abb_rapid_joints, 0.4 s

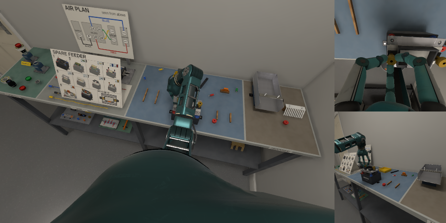R joints 22 34 77 35 -90 123, 573 -134 1007, 0 0 -100, -76 -65 0, 18, tips 0 -16 152, 18 11 151, -12 7 152. Torso joints 809. Base. Camera 96 -10 1688, 51 -8 -86, -16 -99 0
MoveAbsJ [22.4,33.6,76.9,35.0,-89.6,123.5], vmax, fine, tool0;
g_MoveTo 17.6;
Set_thumb [0.0,-15.8,151.5];
Set_index [18.3,10.5,151.4];
Set_middle [-12.5,7.2,151.8];
Set_torso [808.8];
Set_base [0.0,0.0,0.0];

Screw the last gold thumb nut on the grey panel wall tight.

MoveAbsJ [20.7,30.5,82.5,25.0,-81.3,143.0], vmax, fine, tool0;
g_MoveTo 2.8;
Set_thumb [0.0,4.6,139.3];
Set_index [-7.8,-6.5,133.3];
Set_middle [14.7,-9.3,132.0];
